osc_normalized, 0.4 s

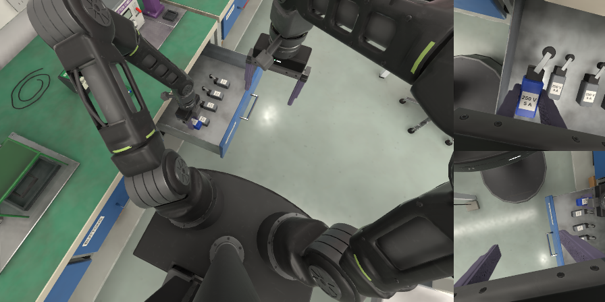R 387 58 1067, 0 0 -100, 0 100 0, 110. L 369 335 727, 0 0 -100, 100 0 0, 33. Camera 23 24 1524, 33 14 -93, 40 -92 0

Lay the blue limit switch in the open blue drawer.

[0.000, 0.000, 0.000, 0.000, 0.000, 0.000, -1.00, 0.005, 0.011, -0.305, 0.000, 0.000, 0.000, 1.00]
